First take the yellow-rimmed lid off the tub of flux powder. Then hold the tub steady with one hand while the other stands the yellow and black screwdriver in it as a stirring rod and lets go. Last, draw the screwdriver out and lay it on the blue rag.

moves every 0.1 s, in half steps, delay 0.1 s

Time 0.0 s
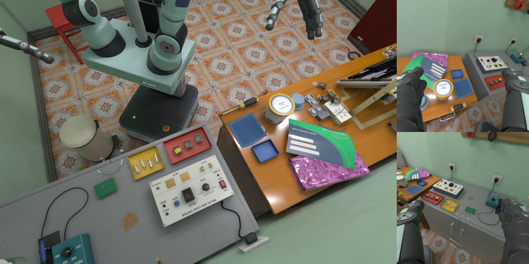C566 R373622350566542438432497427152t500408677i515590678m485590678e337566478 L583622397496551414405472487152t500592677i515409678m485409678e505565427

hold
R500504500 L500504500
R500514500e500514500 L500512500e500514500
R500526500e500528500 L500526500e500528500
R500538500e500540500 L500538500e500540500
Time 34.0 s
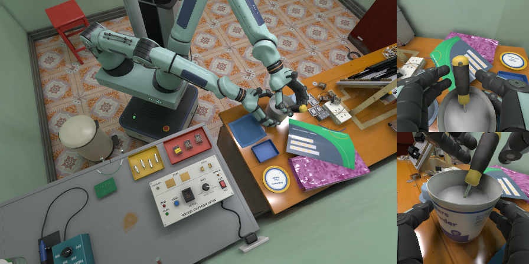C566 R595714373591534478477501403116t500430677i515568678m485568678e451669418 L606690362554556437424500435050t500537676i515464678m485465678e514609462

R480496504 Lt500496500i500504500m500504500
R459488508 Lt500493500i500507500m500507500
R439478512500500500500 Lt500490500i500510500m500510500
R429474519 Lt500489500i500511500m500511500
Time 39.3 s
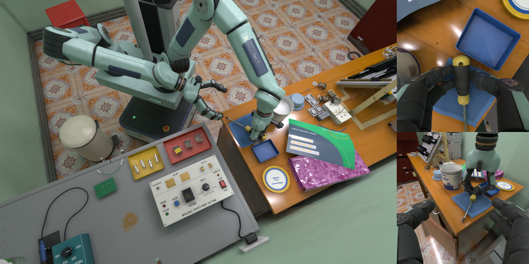C566 R529696373589541479477500403115t500431677i515568678m485568678e384636395 L572719345511599492444500417026t500524675i515475678m485475677e515608412

Lt500513502i500490501m500490501
Lt500513502i500490501m500490501
Lt500506501i500496501m500495501
Lt500501500m500499500
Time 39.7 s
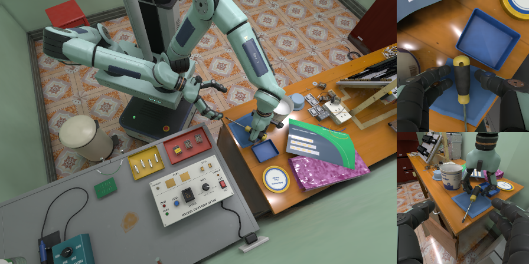C566 R529696373589541479477500403115t500431677i515568678m485568678e384636395 L572719345511599492444500417049t500537677i515465678m485466678e515608412

L500498500
L500480500
L498458500t500499500
L496436502500500498500
L495422507498500496500
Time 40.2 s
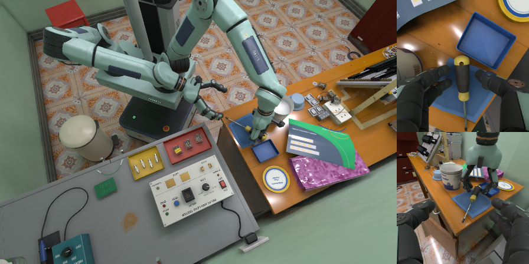C566 R529696373589541479477500403115t500431677i515568678m485568678e384637395 L572713345511599492444500417048t500536677i515466678m485466678e514606415

L487418513495502494500
L480422520493502493500
L474432525493502491500
L472442525491502489500
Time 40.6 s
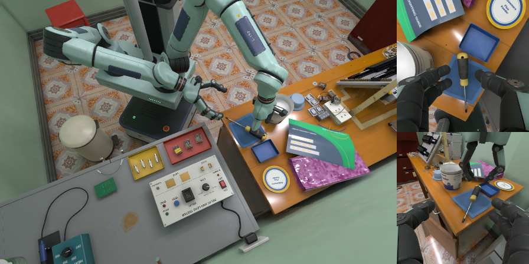C566 R529696373589541479477500403115t500431677i515568678m485568678e384637395 L569696348516598488443499418048t500536677i515466678m485466678e507603428

L472452525491502489500
L476462520493502491500
L487478511
hold
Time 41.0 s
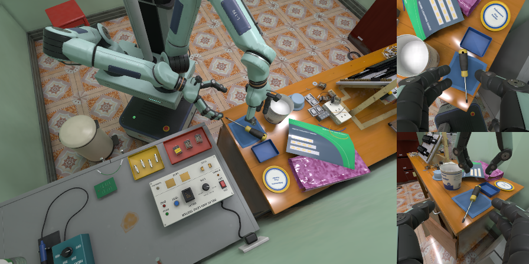C566 R529696373589541479477500403115t500431677i515568678m485568678e384637395 L564687353524595482441499419048t500536677i515466678m485466678e502601439

L500500500500500500500
hold
L500500500
hold
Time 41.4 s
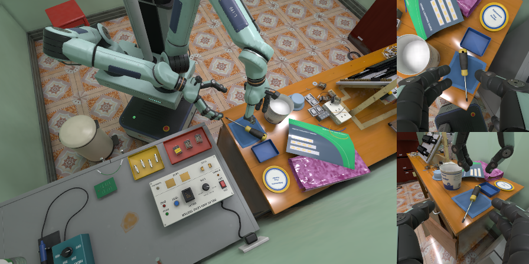C566 R529696373589541479477500403115t500431677i515568678m485568678e384636395 L564686353524595482441499419048t500536677i515466678m485466678e502601439

hold
hold
hold
hold
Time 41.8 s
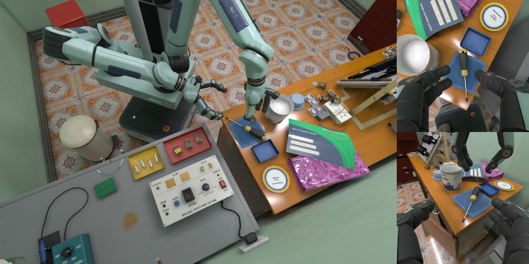C566 R529696373589541479477500403115t500431677i515568678m485568678e384636395 L564687353524595482441499419048t500536677i515466678m485466678e502601439

hold
hold
hold
hold
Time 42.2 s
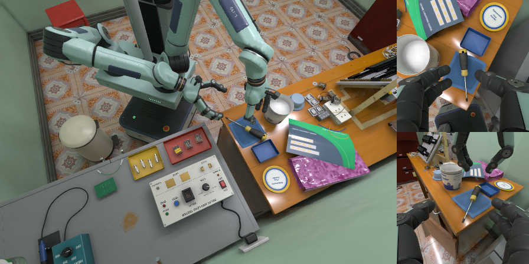C566 R529696373589541479477500403115t500431677i515568678m485568678e384636395 L564687353524595482441499419048t500536677i515466678m485466678e502601439

hold
hold
hold
hold
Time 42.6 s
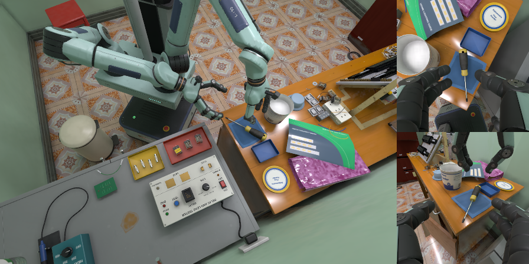C566 R529696373589541479477500403115t500431677i515568678m485568678e384636395 L564687353524595482441499419048t500536677i515466678m485466678e502601439

done
